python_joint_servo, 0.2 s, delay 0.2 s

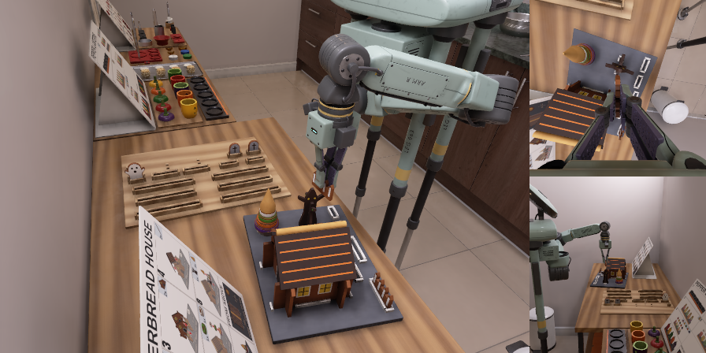R joints -89 107 66 111 64 104 72, 583 199 175, 0 -1 -100, -98 19 0, 7. Torso joints 575. Base. Camera 1081 579 618, -53 -61 -59, -77 64 3
arm.servo_j([-1.548, 1.875, 1.158, 1.929, 1.122, 1.824, 1.260])
arm.gripper.move(0.007)
torso.move(0.575)
base.move(0.000, 0.000, 0.000)

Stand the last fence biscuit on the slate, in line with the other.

arm.servo_j([-1.660, 1.872, 1.185, 1.895, 1.148, 1.822, 1.682])
arm.gripper.move(0.008)
